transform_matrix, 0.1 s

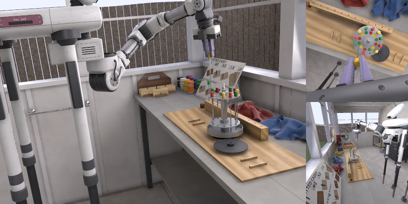R 701 -84 1228, 17 9 -98, 52 -85 1, 13. Base. Camera 111 -1238 1376, 25 93 -26, 96 -28 -8
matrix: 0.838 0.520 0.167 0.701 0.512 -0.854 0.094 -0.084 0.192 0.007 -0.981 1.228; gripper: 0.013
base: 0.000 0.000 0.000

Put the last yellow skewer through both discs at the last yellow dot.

matrix: 0.838 0.520 0.165 0.701 0.512 -0.854 0.094 -0.084 0.190 0.006 -0.982 1.206; gripper: 0.008
